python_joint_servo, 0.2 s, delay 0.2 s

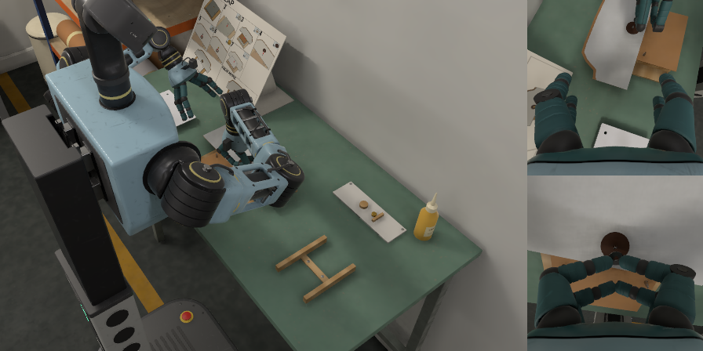R joints 56 -4 -83 76 55 -90 154, 382 108 890, 0 0 -100, 26 -97 0, 6, tips 19 -10 110, 19 12 110, -19 6 108, -19 -6 108. L joints -15 41 22 111 84 -90 22, 391 317 970, 21 -62 -75, -95 -31 -1, 112, tips 19 66 131, 19 -66 131, -19 -66 131, -19 66 131. Torso joints 790. Base. Camera -197 -825 2004, 40 56 -73, 81 -58 0
right.servo_j([0.974, -0.076, -1.457, 1.326, 0.954, -1.565, 2.680])
right.gripper.move(0.006)
right.move_thumb(0.019, -0.010, 0.110)
right.move_index(0.019, 0.012, 0.110)
right.move_middle(-0.019, 0.006, 0.108)
right.move_ring(-0.019, -0.006, 0.108)
left.servo_j([-0.259, 0.718, 0.378, 1.938, 1.466, -1.575, 0.382])
left.gripper.move(0.112)
left.move_thumb(0.019, 0.066, 0.131)
left.move_index(0.019, -0.066, 0.131)
left.move_middle(-0.019, -0.066, 0.131)
left.move_ring(-0.019, 0.066, 0.131)
torso.move(0.790)
base.move(0.000, 0.000, 0.000)

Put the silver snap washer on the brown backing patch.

right.servo_j([0.969, -0.081, -1.459, 1.312, 0.950, -1.554, 2.673])
right.gripper.move(0.000)
right.move_thumb(0.019, -0.007, 0.107)
right.move_index(0.019, 0.005, 0.105)
right.move_middle(-0.019, 0.005, 0.107)
right.move_ring(-0.019, -0.006, 0.107)
left.servo_j([-0.259, 0.718, 0.378, 1.937, 1.467, -1.575, 0.381])
